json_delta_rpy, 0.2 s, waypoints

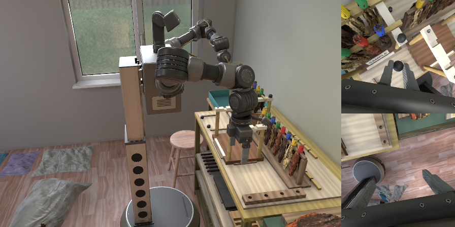R 270 -600 334, 0 0 -100, 0 -100 0, 110. L 510 113 277, 26 -26 -93, -71 -71 0, 23. Camera -79 -1394 931, 11 88 -46, 99 -14 -3

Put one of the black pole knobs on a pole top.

{"right": {"position": {"x": -0.3, "y": 0.0, "z": 0.3}, "rotation": {"roll": 0.1, "pitch": 0.0, "yaw": 0.0}}, "left": {"position": {"x": 14.6, "y": -63.7, "z": 0.6}, "rotation": {"roll": -0.3, "pitch": -0.3, "yaw": 0.0}, "grip": 0.00}}
